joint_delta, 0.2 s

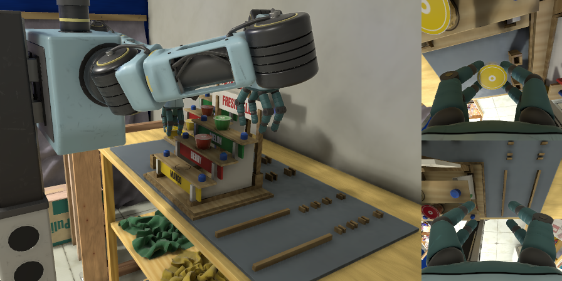R joints 116 59 -101 119 -73 94 -30, 404 -209 240, 0 0 -100, -1 -100 0, 54, tips 19 -36 131, 19 35 131, -19 35 131, -19 -35 131. L joints 108 61 -117 121 -89 76 -46, 405 229 107, 0 0 -100, -24 -97 0, 25, tips 18 21 131, 19 -20 131, -19 -20 131, -19 22 131. Torso joints 676. Base. Camera -164 -862 477, 53 79 -31, 84 -55 3

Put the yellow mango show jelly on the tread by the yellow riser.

R501500501499501501499501t500500500i500501500m500501500r500499500 L548487534578554544609486t500495499i500507498m500507498r500492498 T499 B500500500
